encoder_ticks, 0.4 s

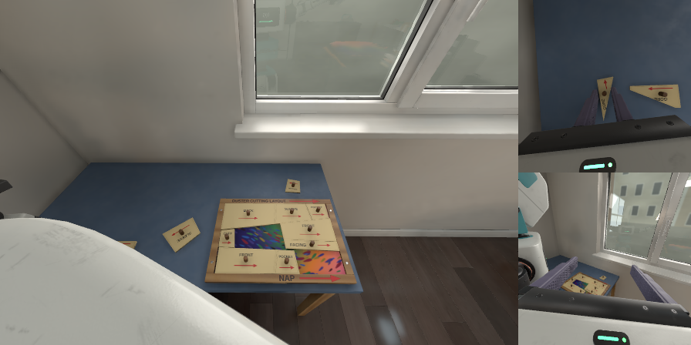R joints 88 134 -67 110 -3 80 -64, 254 -394 523, 58 80 -13, 80 -59 -8, 128. L joints 75 133 -115 99 -81 39 -9, 88 683 59, 22 14 -97, 53 -85 0, 32. Torso joints 397. Base. Head 26 46. Camera 142 36 587, 62 31 -72, 44 -90 0
3048,3569,1282,3299,2013,2953,1319,128,2900,3563,745,3169,1132,2489,1941,32,397,0,0,2048,2345,2570

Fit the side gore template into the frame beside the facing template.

3048,3569,1282,3300,2012,2953,1319,128,2903,3561,740,3164,1134,2486,1942,32,397,0,0,2048,2343,2569
